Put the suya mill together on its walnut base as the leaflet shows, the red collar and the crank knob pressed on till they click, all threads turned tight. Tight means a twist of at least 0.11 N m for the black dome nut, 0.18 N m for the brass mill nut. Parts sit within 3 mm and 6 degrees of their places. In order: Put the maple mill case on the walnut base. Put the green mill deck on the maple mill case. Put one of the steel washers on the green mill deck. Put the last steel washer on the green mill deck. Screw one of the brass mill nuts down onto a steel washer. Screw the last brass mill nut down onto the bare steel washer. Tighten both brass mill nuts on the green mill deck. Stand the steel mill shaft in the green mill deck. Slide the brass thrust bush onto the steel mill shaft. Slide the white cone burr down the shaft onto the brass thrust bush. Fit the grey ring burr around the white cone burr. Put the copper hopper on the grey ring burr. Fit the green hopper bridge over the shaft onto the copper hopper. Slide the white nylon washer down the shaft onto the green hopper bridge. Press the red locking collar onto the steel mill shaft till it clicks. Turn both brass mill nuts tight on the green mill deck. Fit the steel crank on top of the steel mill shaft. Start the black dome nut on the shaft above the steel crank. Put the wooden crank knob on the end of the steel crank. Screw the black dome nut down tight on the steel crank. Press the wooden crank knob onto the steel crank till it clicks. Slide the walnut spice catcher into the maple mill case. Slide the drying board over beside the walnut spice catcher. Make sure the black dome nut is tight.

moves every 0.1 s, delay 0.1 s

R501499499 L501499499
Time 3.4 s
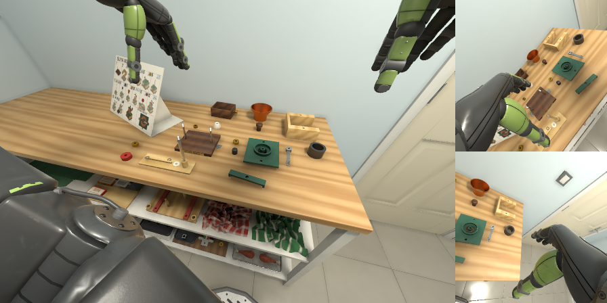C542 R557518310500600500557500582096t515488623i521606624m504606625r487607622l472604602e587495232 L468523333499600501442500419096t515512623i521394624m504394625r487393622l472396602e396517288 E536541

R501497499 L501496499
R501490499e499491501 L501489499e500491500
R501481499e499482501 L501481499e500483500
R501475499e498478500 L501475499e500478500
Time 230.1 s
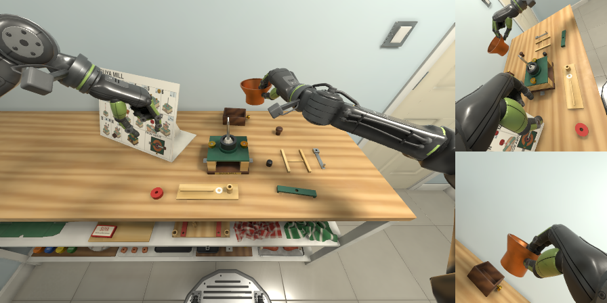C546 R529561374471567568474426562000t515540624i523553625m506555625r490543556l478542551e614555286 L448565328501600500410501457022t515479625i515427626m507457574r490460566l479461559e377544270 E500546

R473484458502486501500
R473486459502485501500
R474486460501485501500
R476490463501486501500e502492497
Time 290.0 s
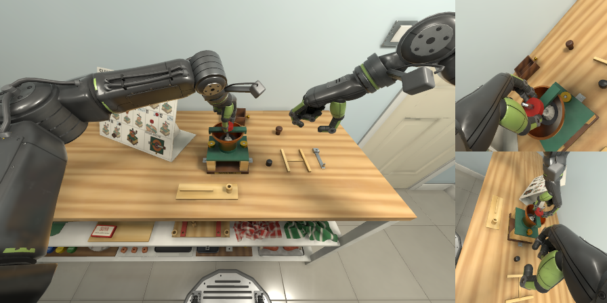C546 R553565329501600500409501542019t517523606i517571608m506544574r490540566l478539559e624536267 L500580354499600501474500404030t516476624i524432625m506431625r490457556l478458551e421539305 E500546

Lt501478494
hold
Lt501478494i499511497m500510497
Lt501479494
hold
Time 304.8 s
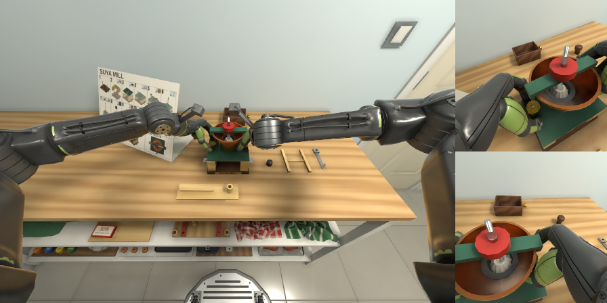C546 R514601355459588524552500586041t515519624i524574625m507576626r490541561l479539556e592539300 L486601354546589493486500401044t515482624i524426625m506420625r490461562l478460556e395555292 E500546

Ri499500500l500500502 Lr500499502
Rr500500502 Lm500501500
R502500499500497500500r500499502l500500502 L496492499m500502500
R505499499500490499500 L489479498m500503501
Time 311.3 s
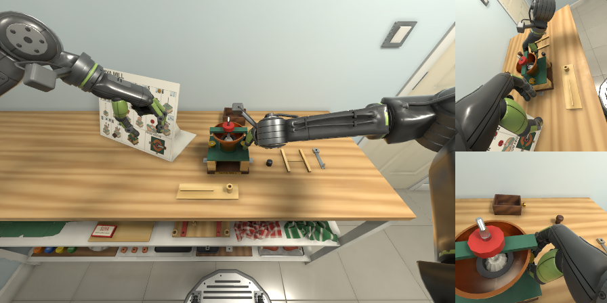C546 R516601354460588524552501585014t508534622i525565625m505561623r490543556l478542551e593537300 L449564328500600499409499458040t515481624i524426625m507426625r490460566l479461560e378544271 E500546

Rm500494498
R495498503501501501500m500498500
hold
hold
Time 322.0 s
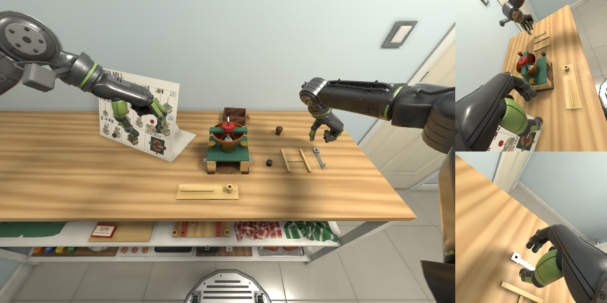C546 R592606367500600500600500497041t515519624i524575625m506575625r490540566l478539560e596537298 L449564328500600499409499458040t515481624i524426625m507426625r490460566l479461560e378544270 E500546

R511518500500500500500
R505514500
R501507499
hold
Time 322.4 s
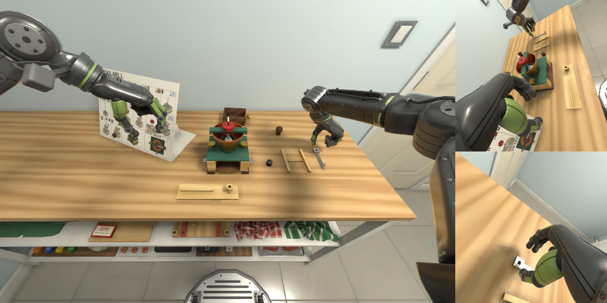C546 R596613368500600500600500495041t515519624i524575625m506575625r490540566l478539560e595542299 L449564328500600499409499458040t515481624i524426625m507426625r490460566l479461560e378544270 E500546

hold
R500499499
R500502499
R499511500
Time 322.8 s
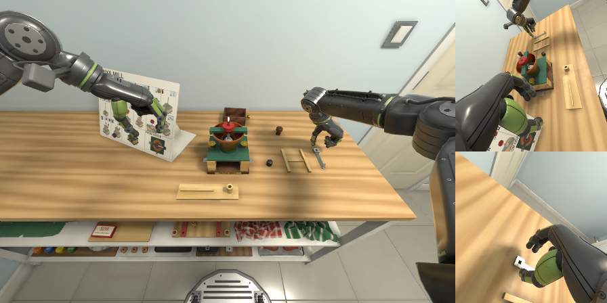C546 R596613367500600500600500496041t515519624i524575625m506575625r490540566l478539560e596542299 L449564328500600499409499458040t515481624i524426625m507426625r490460566l479461560e378544270 E500546

R499519500t500505500i500496500m500495500
R499520500
R500515499e495507504
R500507499t500503499i500500501
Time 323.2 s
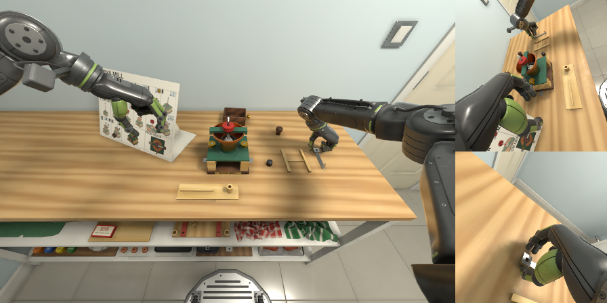C546 R595621368500600500600500496033t515523624i524571625m506570625r490540566l478539560e595546300 L449564328500600499409499458040t515481624i524426625m507426625r490460566l479461560e378544270 E500546

Rt501509498i500497500m500496499r500500498l501500498
Rt500503500i500499500m500498500r499500500l501500500
Rt500507499i499496499m500495499r500500498l501500498
Rt499500501i500496500m500496500r500500501l500500501
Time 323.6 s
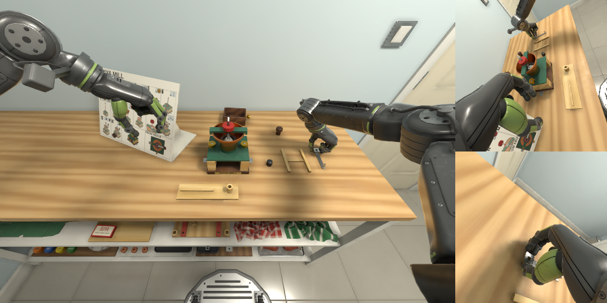C546 R595622368500600500600500496025t515528624i524569625m506567625r490540565l479539559e594546301 L449564328500600499409499458040t515481624i524426625m507426625r490460566l479461560e378544270 E500546

Rt500501501
Rt500496501i501497501m500502501
Ri500496500
Ri500495500
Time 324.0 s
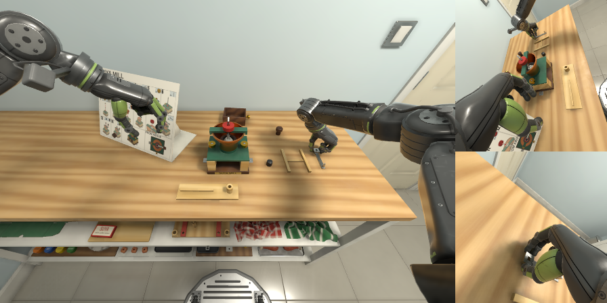C546 R595622368500600500600500496023t515528624i524565626m506566625r490540566l479539560e594546301 L449564328500600499409499458040t515481624i524426625m507426625r490460566l479461560e378544270 E500546

Ri500494500
Ri500495500
Rt500504499i500499499m500498499
Rt501512497i499497498m500495498r500500499l500500499
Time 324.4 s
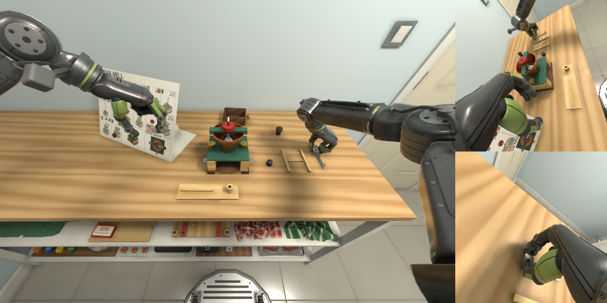C546 R595622368500600500600500496023t515525625i524560626m506567626r490540566l479539560e594546301 L449564328500600499409499458040t515481624i524426625m507426625r490460566l479461560e378544270 E500546

Rt502520495i498493497m500492497r500500497l501500497
Rt502520494i498490496m500492497
Ri498488496r500500497l501501497
Rm500493498r500500497
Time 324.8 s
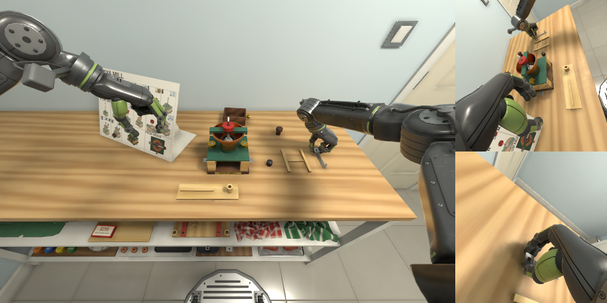C546 R595622368500600500600500496017t515530624i524561625m506563624r490540563l479539557e594546301 L449564328500600499409499458040t515481624i524426625m507426625r490460566l479461560e378544270 E500546

Ri498488496l500500498
Rr500500497l500500498
hold
R499495499m499493497r500501497l500501498
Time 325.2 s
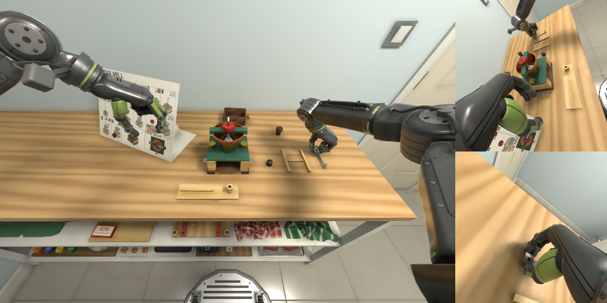C546 R595622368500600500600500496017t515530624i524561625m507563624r490540560l479540554e594546301 L449564328500600499409499458040t515481624i524426625m507426625r490460566l479461560e378544270 E500546

R496482498
R491471497500499500500
R484471497500493500500r500501499l500501498
R476476496499487500500
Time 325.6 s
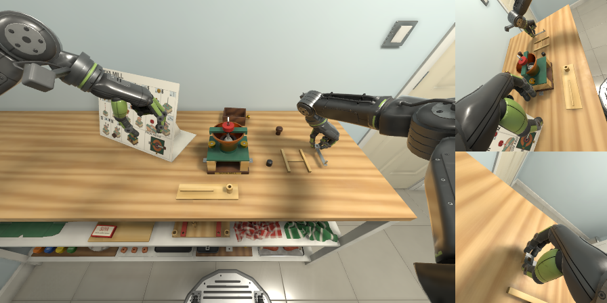C546 R592614367500600500600500498017t514530624i524561625m506563624r490541557l478541552e594543300 L449564328500600499409499458040t515481624i524426625m507426625r490460566l479461560e378544270 E500546

R466476495499483500500e497481497
R458474494499480500500t503518495r499501499e494479498
R455473493499479500500e492480499
R455473493499480500500
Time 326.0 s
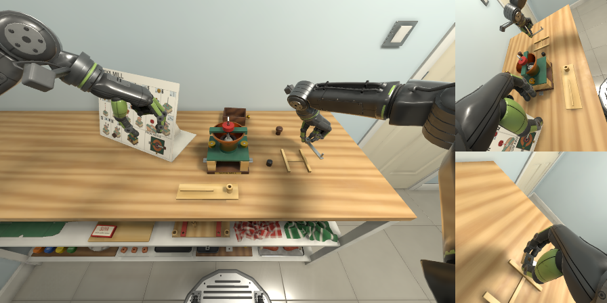C546 R576604365500600499597500525017t514530624i524561625m506563624r490542556l478542551e594535298 L449564328500600499409499458040t515481624i524426625m507426625r490460566l479461560e378544270 E500546

R456473493499480500500
R455473494499480500500
R456473494499480500500
R456473493499480500500e485484500
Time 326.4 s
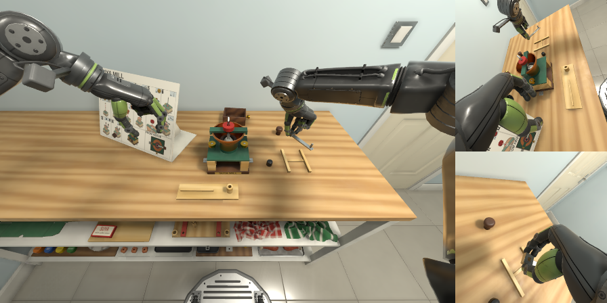C546 R557592363501600498585500553017t515530624i524561625m506563624r490542556l478542551e590528298 L449565328500600499409499458040t515481624i524426625m507426625r490460566l479461560e378544270 E500546

R456472493500480500500e483483500
R456473493500480500500e483485501
R456473493499480500500e482487501
R456473494499480500500
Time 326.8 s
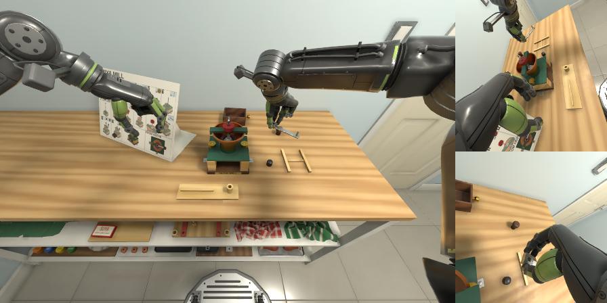C546 R537581360503600498564500576017t515530624i524561625m506563624r490542556l478542551e583521298 L449565328500600499409499458040t515481624i524426625m507426625r490460566l479461560e378544271 E500546

R456473494500480500500
R456472493500480499500
R457473493500480499500
R458474493500480500500e480490499
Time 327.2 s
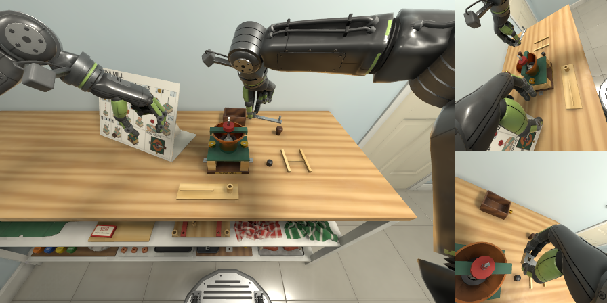C546 R517569357505600498538500592017t515530624i524561625m506563624r490542556l478542551e575516298 L449564328500600499409499458040t515481624i524426625m507426625r490460566l479461560e378544271 E500546

R464477494500481500500
R471483495500483500500
R481498496500487500500
R490510497500490500500
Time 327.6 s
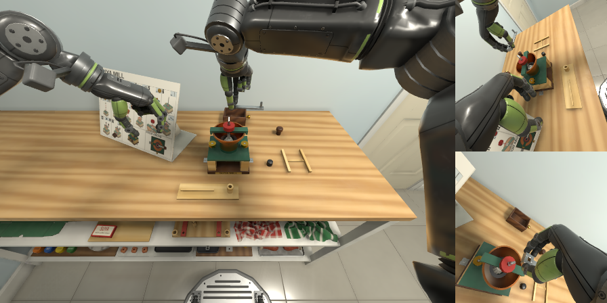C546 R502561355506600499511500599017t515530624i524561625m506563624r490542556l478542551e568513298 L449564328500600499409499458040t515481624i524426625m507426625r490460566l479461560e379544271 E500546

R497516499
R501515499
R502508499
hold
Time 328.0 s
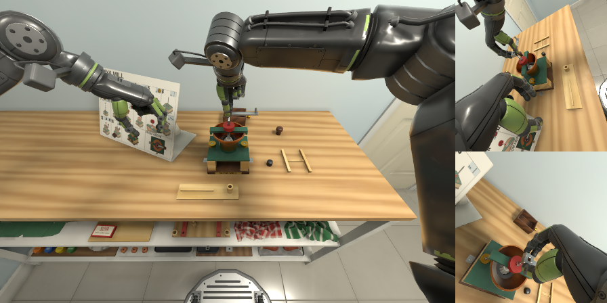C546 R500568355506600500505500600017t515530624i524561625m506563624r490542556l478542551e568516300 L449564328500600499409499458040t515481624i524426625m507426625r490460566l479461560e379543271 E500546

hold
hold
hold
R502499499
hold
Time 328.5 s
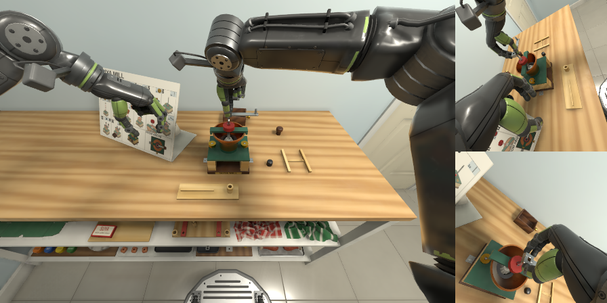C546 R500568355506600500505500600017t515530624i524561625m506563624r490542556l478542551e568516300 L449564328500600499409499458040t515481624i524426625m507426625r490460566l479461560e379544271 E500546

hold
R502498498t504518494m500492496r500501500
R502498498500503500500
R503498498500506499500
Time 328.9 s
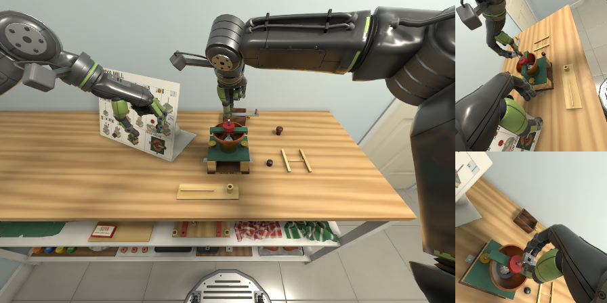C546 R500568355506600500506500600017t515530624i524561625m506562624r490543556l478542551e568516300 L449564328500600499409499458040t515481624i524426625m507426625r490460566l479461560e379544271 E500546

hold
hold
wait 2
R501499498
R501500498499500500500
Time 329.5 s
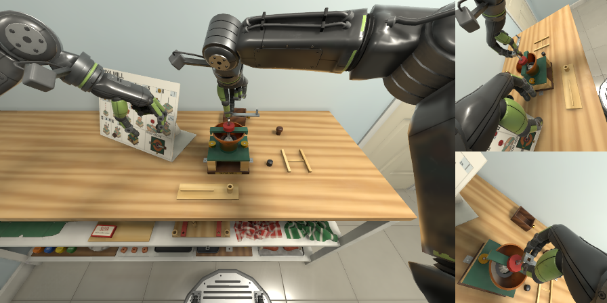C546 R501568355507600499511500599017t516530624i524561625m506562624r490543556l478542551e567516300 L449564328500600499409499458040t515481624i524426625m507426625r490460566l479461560e379544271 E500546

R501502499
R501504499
R501504499
R501504499e499500500
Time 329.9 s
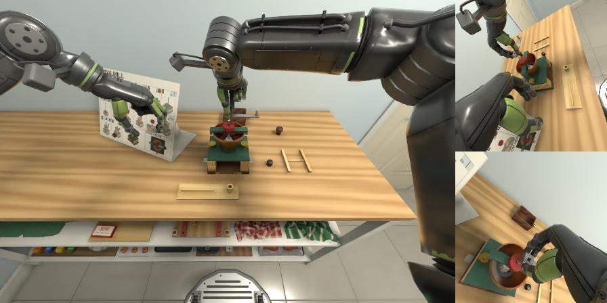C546 R501569355507600498511501599017t516530624i524561625m506562624r490543556l478542551e567516300 L449564328500600499409499458040t515481624i524426625m507426625r490460566l479461560e379544271 E500546

R501504498e499500500
R501504498e500501501
R501504499
R501504499
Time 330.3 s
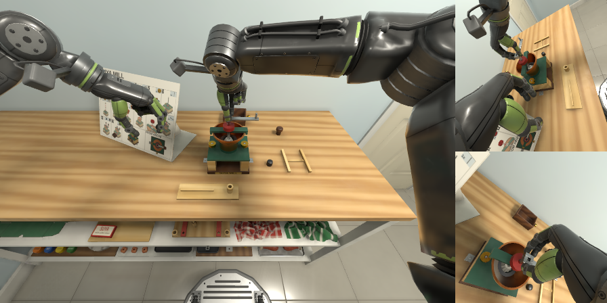C546 R501571355507600498510501599017t516530624i524561625m506562624r490543556l478542551e567517300 L449565328500600499409499458040t515481624i524426625m507426625r490460566l479461560e379544271 E500546

R501505499t502518494m499493497
R501505499
R501504499
R501504499
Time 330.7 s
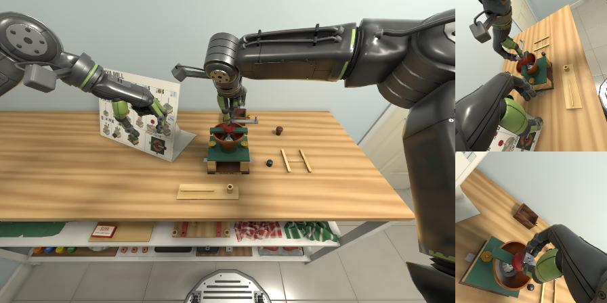C546 R501574355507600498511501599017t515530624i524561625m506562624r490543556l478542551e567518301 L449565328500600499409499458040t515481624i524426625m507426625r490460566l479461560e379544270 E500546

R501504499
R501503498
hold
R501499499
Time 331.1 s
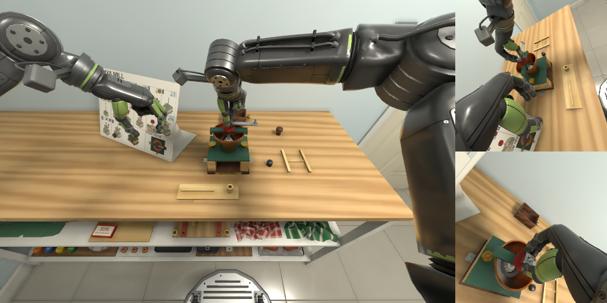C546 R501576355507600498511501599017t515530624i524561625m506562624r490543556l478542551e567519302 L449565328500600499409499458040t515481624i524426625m507426625r490460566l479461560e379544271 E500546

hold
R501499499
hold
hold
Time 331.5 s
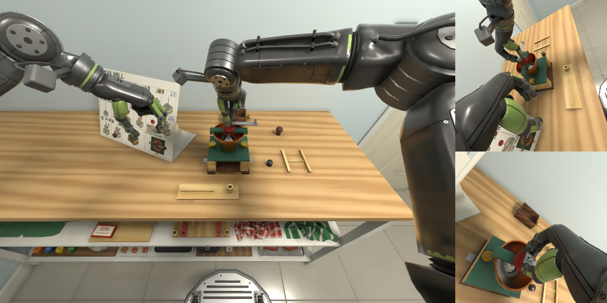C546 R501576355507600498511501599017t515530624i524561625m506562624r490543556l478542551e567519302 L449565328500600499409499458040t515481624i524426625m507426625r490460566l479461560e379544271 E500546

hold
Rt501516495i498490497m500494498
R502499499t500507498i499495499m500497499
Rt500499500i500501500m500501500
Rt501497500i500503500m500502500
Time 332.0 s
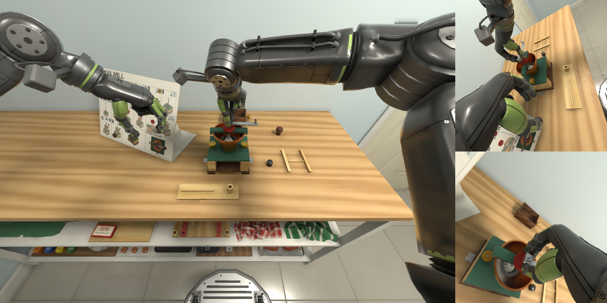C546 R501576355507600498511501599018t515529624i524561626m506563624r490543556l478542551e567519302 L449565328500600499409499458040t515481624i524426625m507426625r490460566l479461560e379544271 E500546

Rt501496500i500505500m500504500
Rt500494500i500509500m500507500r500499502l500499501
Rt500496500m500505501r500500504l501498505
Ri500504500m500504501r500499505l500499504
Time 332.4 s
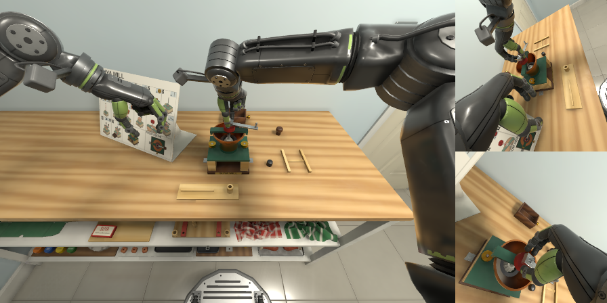C546 R501576355507600498511501599030t515524624i524569626m506569624r490542557l478541552e567519302 L449565328500600499409499458040t515481624i524426625m507426625r490460566l479461560e379544271 E500546

Rr500499503l501498504
Rr500497504l501498503
Rl501499503
Rm501500500r500499503
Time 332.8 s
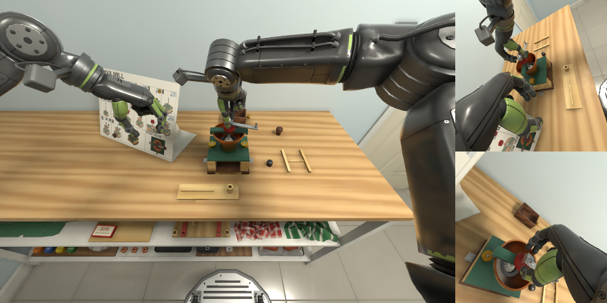C546 R501576355507600498511501599034t515522624i524571626m506571625r490540563l479538557e567519302 L449565328500600499409499458040t515481624i524426625m507426625r490460566l479461560e379544271 E500546

Rr500500502
Rl500500501
R504489498l500500501
R509475497t500497500i500503500m500503500
R523470496500501501500
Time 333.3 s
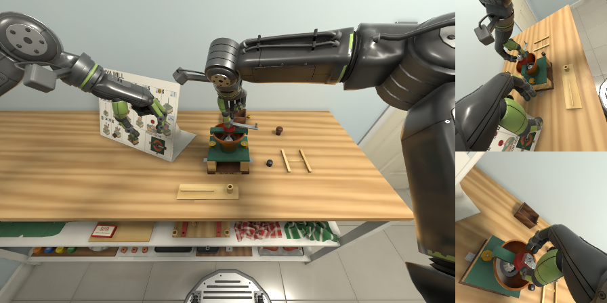C546 R501574355507600498510501599034t515522624i524571626m507571625r490540565l479539559e567518301 L449565328500600499409499458040t515481624i524426625m507426625r490460566l479461560e379544270 E500546

R540475494500504502500
R550485492501505503500e542495484
R552497492501505503500e543500483
R549510492500505502500e541508485
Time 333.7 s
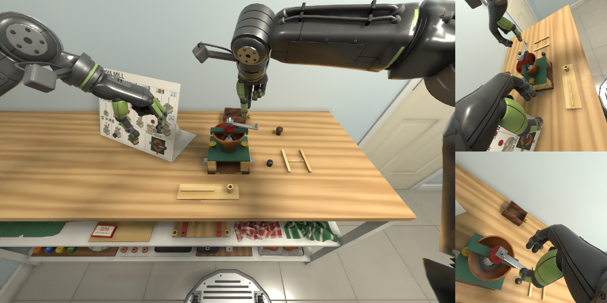C546 R516564353504600499515500599039t515520624i524574626m507574625r490540565l478539559e581515296 L449565328500600499409499458040t515481624i524426625m507426625r490460566l479461560e379544271 E500546

R545522493500505502500e538515487
R539533494500505502500e533519490
R533540495500504501500e527521493
R523545496500503501500e518522498
